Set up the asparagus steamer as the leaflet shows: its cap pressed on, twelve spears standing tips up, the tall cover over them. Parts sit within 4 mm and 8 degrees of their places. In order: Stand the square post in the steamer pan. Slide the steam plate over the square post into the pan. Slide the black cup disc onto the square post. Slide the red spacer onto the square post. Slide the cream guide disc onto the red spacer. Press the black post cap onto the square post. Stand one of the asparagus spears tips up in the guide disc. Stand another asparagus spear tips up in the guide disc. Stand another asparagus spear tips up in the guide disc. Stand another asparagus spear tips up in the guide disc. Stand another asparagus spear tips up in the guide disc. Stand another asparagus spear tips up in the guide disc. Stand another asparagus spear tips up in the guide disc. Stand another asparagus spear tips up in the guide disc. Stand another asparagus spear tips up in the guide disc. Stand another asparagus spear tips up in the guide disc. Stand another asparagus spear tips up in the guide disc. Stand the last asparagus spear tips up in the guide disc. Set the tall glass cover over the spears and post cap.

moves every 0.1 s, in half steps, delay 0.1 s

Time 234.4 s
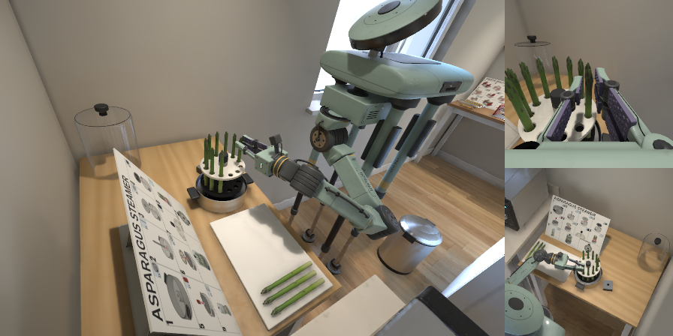C536 R505592407431506572572498569018e624634375

R524500471
R531508446492500494511
R527520427482502483500
R518532414471502471500e509416471
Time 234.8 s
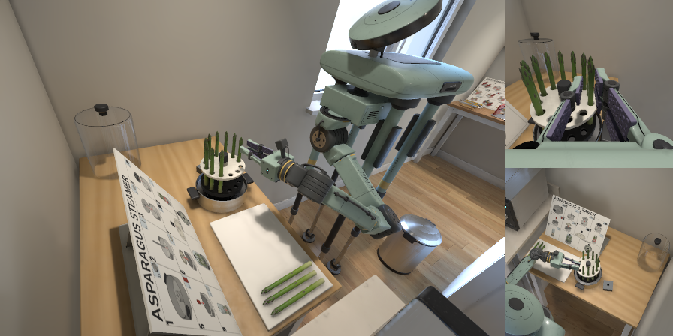C536 R509593399431511572572499569020e626634376

R511538410463502461500e501386463
R507540413456502458500
R506538415450506461500
R505534423443516476500
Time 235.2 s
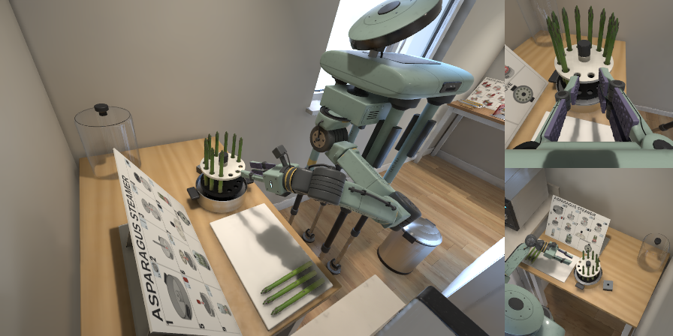C536 R512601381440547565573498568029e626614369

R504530429434534494500e457430478
R503526440431552510500e457458483
R505522447431568521500e457478484
R503516455435576525500e458490487
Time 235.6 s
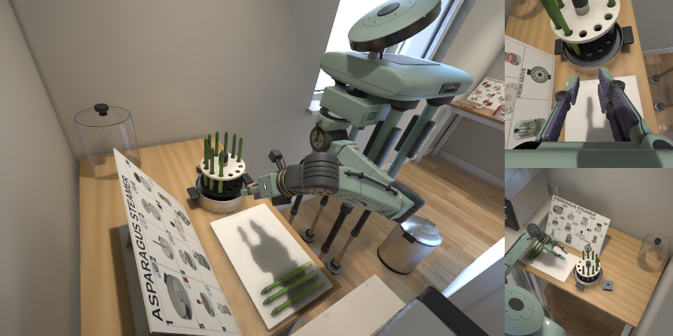C536 R513607367456574551588524540029e618600365

R504516458437584526500e459496488
R503516460443588524500e472474494
R502514461446590521500e479452497
R504512462450592517500e487448500
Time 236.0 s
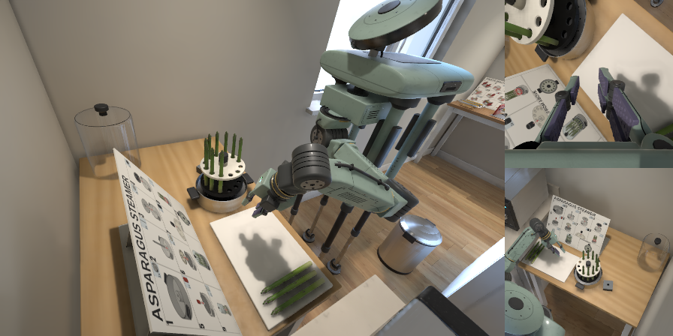C536 R514610358469587539584544470029e610598363

R507514461454596514500e486446502
R508512459457596511500e487438505
R509514462461598508500e486444507
R508510459464600506500e480448506
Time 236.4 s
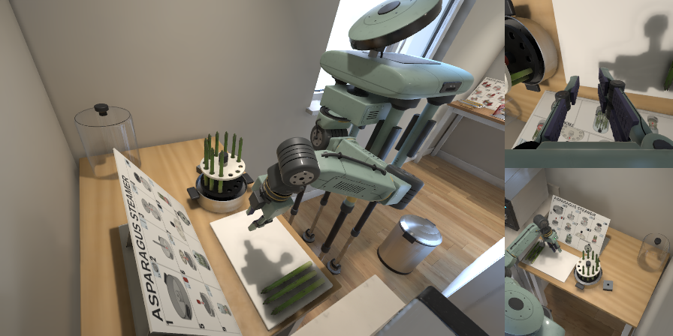C536 R516613349483595526537531412029e607586363

R509510460468602503500e481452507
R511510461473602501500e480468504
R511510461477606498500e480490500
R509512462483608499500e482488501
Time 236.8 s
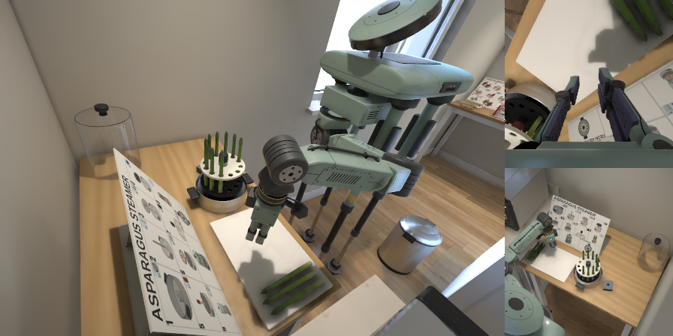C536 R518615341496599513465511407029e603577364

R509510462487608499500e488482503
R513510462492610498500e488492501
R512510464497608501500e495510497
R512512464499612502500e497496501
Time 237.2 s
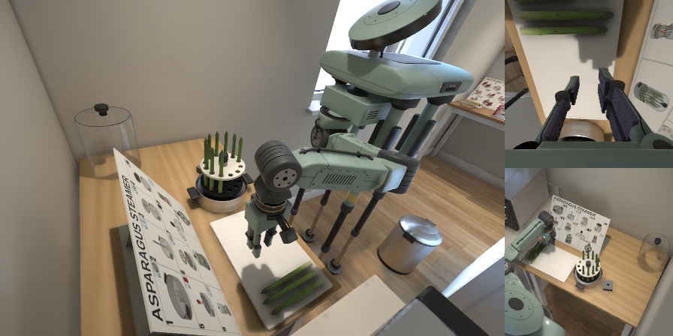C536 R520617333504600505409506458029e600575364

R511512466501610503500e499494502
R516514465503610503500e499508497
R516518465505608504500e501522494
R516524465505600504500e503528493
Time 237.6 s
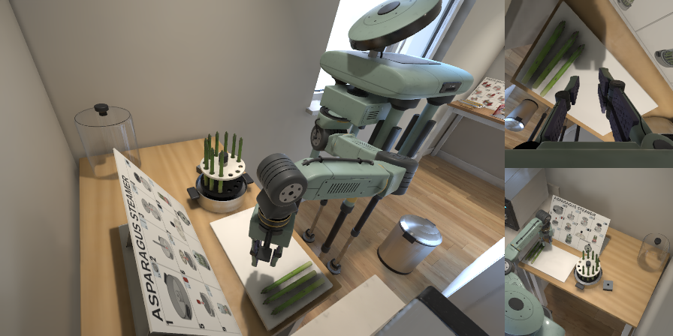C536 R523620326505600504407503536029e599576364

R516532470503584503500e505528494
R513542477504560502500e506526496
R508546488502532501500
R502536496
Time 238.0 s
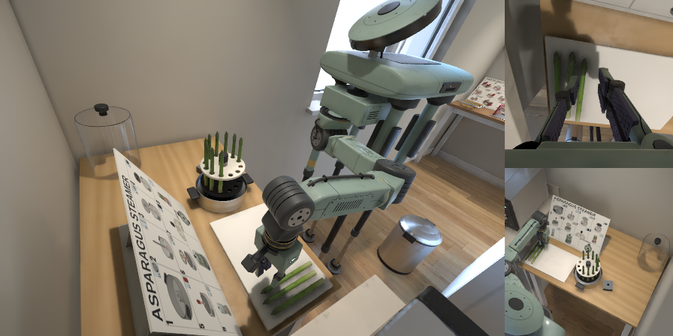C536 R526627320505600504438500579029e600582363

hold
R500504500
hold
hold
R500514500
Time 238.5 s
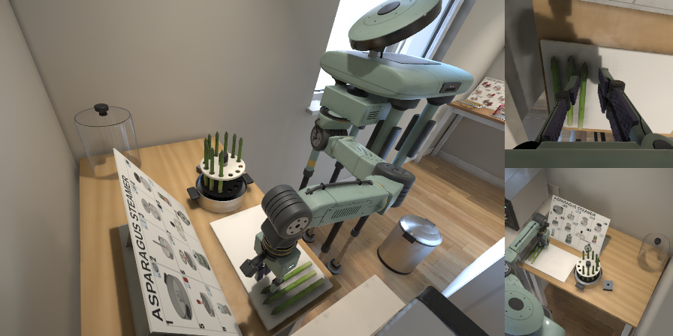C536 R526631320505600504440500580029e600584362

R500526500
R498526499
R497516501
R495506506
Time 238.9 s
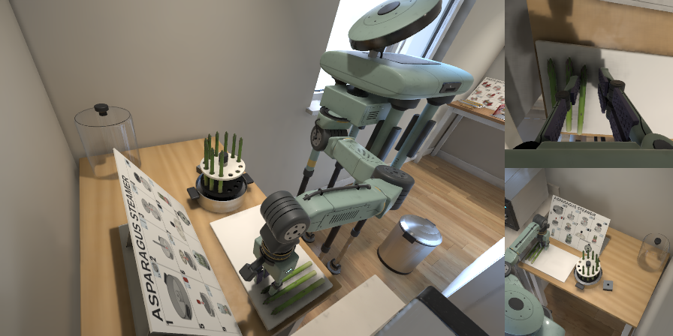C536 R526635320505600504440500580029e601586362

R494502513
R493498510
R496496505
R501496498
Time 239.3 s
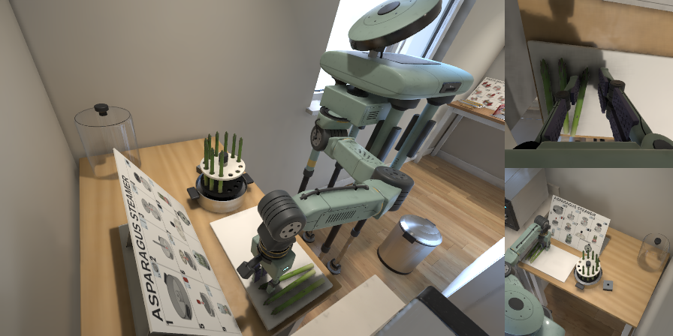C536 R525636322505600504440500580029e601587362

R504498495
R504504495
R501508498
R500508500
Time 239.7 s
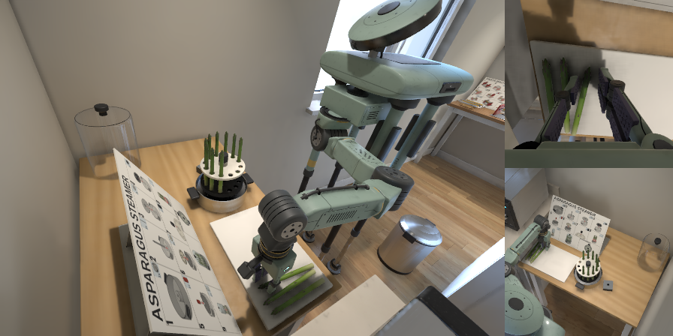C536 R525635321505600504440500580029e601587362

R500504500500502500479
R500502500
hold
hold
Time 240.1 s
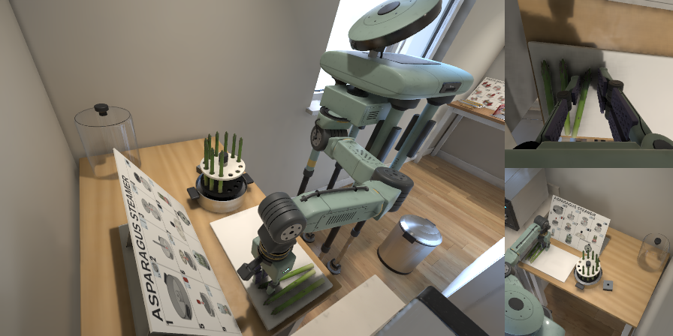C536 R526637321505600504440500580023e601588362

hold
hold
hold
R500500500500500500497
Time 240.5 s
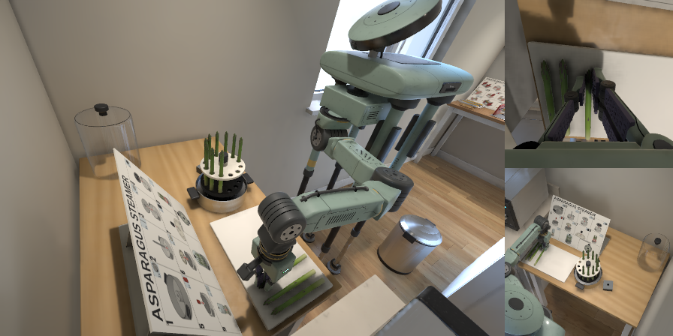C536 R525637321505600504440500580010e601588362

hold
hold
R499480502500496500500e499484502
R498460504498488499500e497474503
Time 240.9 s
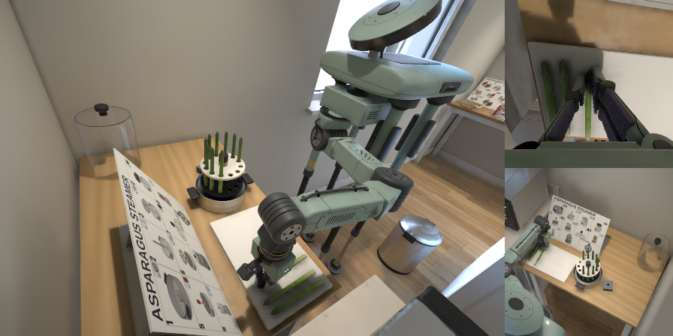C536 R525637321505600504440500580010e601588362

R497448512496466498500e496466505
R493450519497442497500e495466506
R494454523497418497500e497470505
R494460523497406497500e499470506
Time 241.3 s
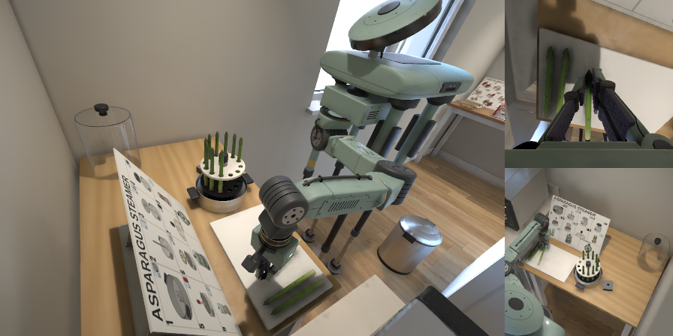C536 R525627323505600503423502564010e600581363

R494466523495398496500e500468509
R491468524495394496500e500470509
R491468524495394497500e500470509
R493468525495394497500e502466510
